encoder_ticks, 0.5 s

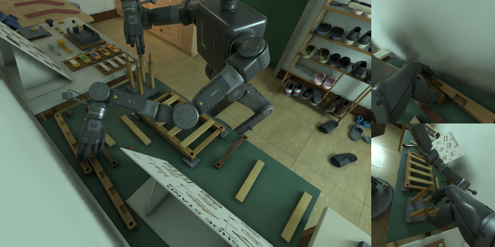R joints 72 43 -37 120 98 -93 -12, 390 -123 201, 0 0 -100, 13 99 0, 34, tips 15 22 124, 24 71 125, 6 72 125, -10 40 66, -22 39 60. L joints 64 9 -42 63 -16 -98 103, 699 236 38, 38 15 -91, -21 -95 -24, 34, tips 15 -22 125, 24 -72 126, 7 -71 125, -10 -40 66, -22 -39 59. Torso joints 191. Base. Camera 554 691 635, -31 -58 -75, -91 40 7
2872,2539,1632,3417,3164,991,1917,34,15,22,124,24,71,125,6,72,125,-10,40,66,-22,39,60,2776,2152,1568,2767,1871,932,3221,34,15,-22,125,24,-72,126,7,-71,125,-10,-40,66,-22,-39,59,191,0,0,2048

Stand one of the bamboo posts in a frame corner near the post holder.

2872,2539,1632,3417,3164,991,1917,34,15,22,124,24,70,125,6,72,125,-10,41,66,-21,39,60,2805,2096,1560,2693,1856,943,3239,39,16,-17,125,24,-72,125,7,-71,125,-10,-40,65,-21,-39,59,191,0,0,2048
